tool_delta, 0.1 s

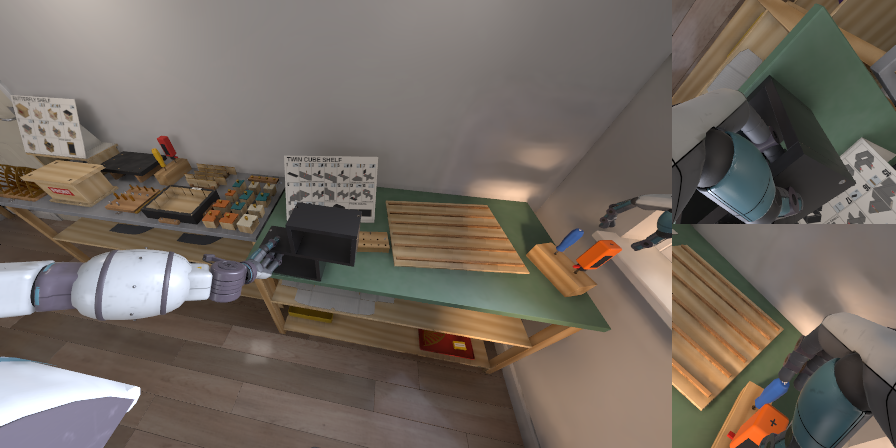R 837 480 442, -1 100 1, -16 -1 99, 65, tips 22 16 153, 30 100 155, 6 101 154. L -211 622 513, 40 1 92, 0 -100 1, 10, tips 22 -36 155, 29 -66 154, 7 -66 153. Base. Camera 757, 0 71 71, 100 0 0

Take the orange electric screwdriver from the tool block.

R492499513500498500500t500500500i500500500m500499500 L499500500500500500490t501481495i500511496m500505498 B500500500
